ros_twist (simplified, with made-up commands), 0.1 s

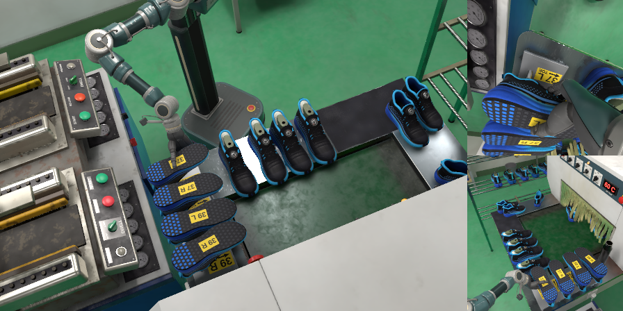R 376 -643 151, 62 -73 -27, -3 32 -95, 71, tips 17 4 126, 20 94 126, 4 86 127, -13 82 121, -28 85 110. Base. Camera 1199 -1178 1711, -37 37 -85, 82 56 -11

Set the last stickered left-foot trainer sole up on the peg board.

twist: {linear: {x: -0.010, y: -0.002, z: -0.001}, angular: {x: 0.00, y: 0.00, z: 0.00}}
gripper: {position: 0.056}
thumb: {thumb_x: 0.000, thumb_y: 0.000, thumb_z: 0.000}
index: {index_x: 0.000, index_y: 0.000, index_z: 0.000}
middle: {middle_x: 0.000, middle_y: 0.000, middle_z: 0.000}
ring: {ring_x: 0.000, ring_y: 0.000, ring_z: 0.000}
little: {little_x: 0.000, little_y: 0.000, little_z: 0.000}
cmd_vel: {linear: {x: 0.000, y: 0.000}, angular: {z: 0.00}}
